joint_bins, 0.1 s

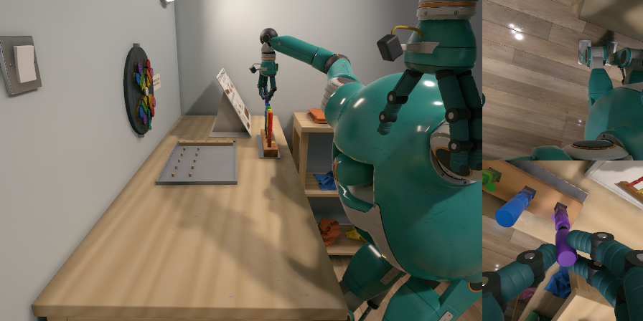R joints -56 68 95 82 -87 109 -143, 112 -730 190, -2 -5 -100, 27 -96 5, 6, tips 0 -12 145, 12 12 146, -12 10 147. L joints 169 106 -82 131 -35 115 -17, 242 285 310, 0 0 -100, 0 -100 0, 126, tips 0 75 145, 12 -74 147, -12 -74 147. Torso joints 363. Base. Camera 580 645 441, -23 -91 -35, -97 25 0

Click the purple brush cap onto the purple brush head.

129 128 127 129 128 127 128 0 128 128 128 128 128 128 128 128 128 128 128 128 128 128 128 128 255 128 128 128 128 128 128 128 128 128 128 128 128 128
